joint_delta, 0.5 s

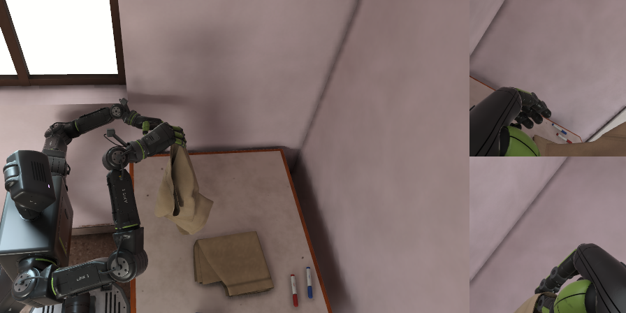R joints 116 6 -56 88 43 -77 55, 486 116 684, 68 35 -65, 58 29 76, 0, tips 17 39 125, 22 51 126, 8 51 126, -12 47 122, -28 49 110. L joints -18 62 41 110 119 -47 37, 437 370 386, 31 -93 -19, -95 -30 -8, 68, tips 15 -5 124, 21 -88 125, 4 -88 125, -13 -88 122, -27 -87 110. Torso joints 462. Base. Camera 399 -751 1673, 20 61 -77, 98 -16 13

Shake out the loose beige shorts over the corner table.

R509488495483491497504500t504540478i497477488m496487493r500500500l500500500 L459489512523463525562501t500500500i500499499m500500501r500500500l500497499 B500500500
